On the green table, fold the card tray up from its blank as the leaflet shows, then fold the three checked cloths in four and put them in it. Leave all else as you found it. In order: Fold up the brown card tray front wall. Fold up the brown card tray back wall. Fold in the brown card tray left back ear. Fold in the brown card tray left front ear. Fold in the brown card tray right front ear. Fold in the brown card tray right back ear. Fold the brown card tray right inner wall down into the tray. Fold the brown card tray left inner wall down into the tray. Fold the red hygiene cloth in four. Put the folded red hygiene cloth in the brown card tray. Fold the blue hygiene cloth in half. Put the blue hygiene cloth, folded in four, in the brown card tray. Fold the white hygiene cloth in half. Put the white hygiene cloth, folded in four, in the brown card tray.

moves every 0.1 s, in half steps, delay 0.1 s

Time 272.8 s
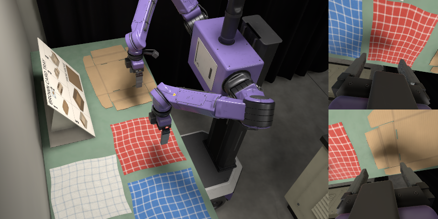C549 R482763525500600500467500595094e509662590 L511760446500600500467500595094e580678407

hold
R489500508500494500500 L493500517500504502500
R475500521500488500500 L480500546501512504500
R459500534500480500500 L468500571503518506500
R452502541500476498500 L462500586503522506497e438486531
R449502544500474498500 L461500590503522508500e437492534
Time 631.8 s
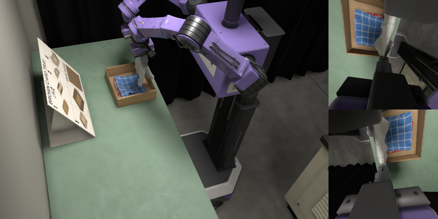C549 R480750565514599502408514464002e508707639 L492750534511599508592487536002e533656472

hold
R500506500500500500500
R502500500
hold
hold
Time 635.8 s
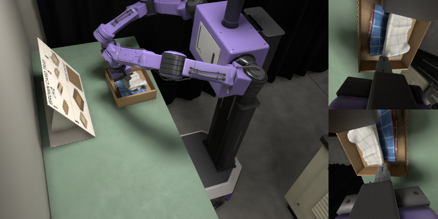C549 R460776557526596507410527466002e495723621 L472776526524596513590473535002e519690470

R481522495496500511500 L480522491496500511500
R483520495496500511500 L482522491496500511500
R483520495496498513500 L483520493496500513500e499508496
R485520495496500513500 L486520492494500513500e499508494
R487520494495500515500 L486520492494500513500e499508494
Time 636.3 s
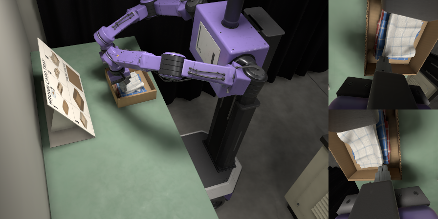C549 R456781555519598504408519464002e495726621 L468781525516598510592482536002e519692471

R487520496495500515500 L487520494494500513500e500506498
R489518496495500515500 L487518494494500513500e501504496
R491512497 L491512497496498511500
R496504499499500506500
hold
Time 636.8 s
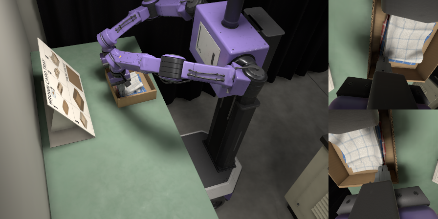C549 R453784554510600500407509464002e497728622 L465785524507600506593491537002e518694470

L500500498
hold
hold
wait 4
R500510500 L500510498
R498518500498500500513 L500516498500500500513
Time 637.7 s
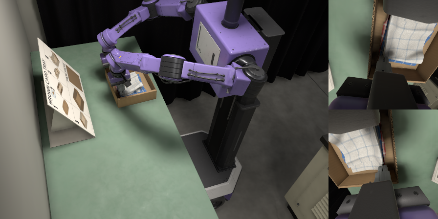C549 R453784554509600500407509464002e498728622 L465785524506600506593492537002e518694470

L500516498
L500508500
hold
R502498500 L500498500
R502486500 L500486500
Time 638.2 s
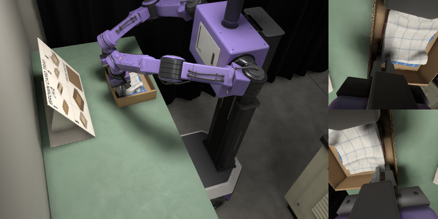C549 R453787554509600499407508464015e498729622 L465787524507600506593492537015e518695470

R502472500e498494500 L500472500
R504456499e499488504 L504454501
R508450501 L509448503
R506460501 L507460503
R504478501 L504480501
